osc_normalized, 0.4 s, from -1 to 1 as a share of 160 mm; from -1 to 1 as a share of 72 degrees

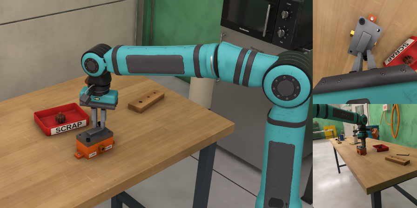R 655 18 76, 0 0 -100, 96 28 0, 14. Camera 3 1091 850, 34 -81 -48, -90 -42 6

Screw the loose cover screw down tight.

[0.035, -0.185, -0.002, 0.000, 0.000, 0.000, 0.75]
